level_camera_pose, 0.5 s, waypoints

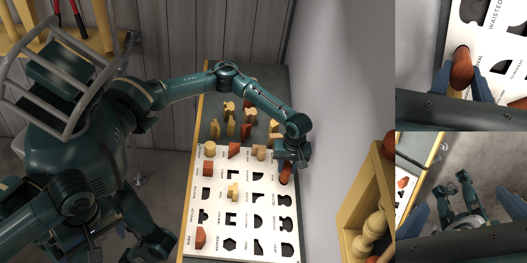R -204 756 361, 0 100 0, -77 0 -63, 110. L 299 1041 781, 0 100 0, -100 0 9, 31. Base. Camera 1124, 0 74 67, 100 -1 0
R449689340500600500423500437110 L575760445500600500400500509031 B500500500

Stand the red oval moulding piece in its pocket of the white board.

L575762445500600500400500508018
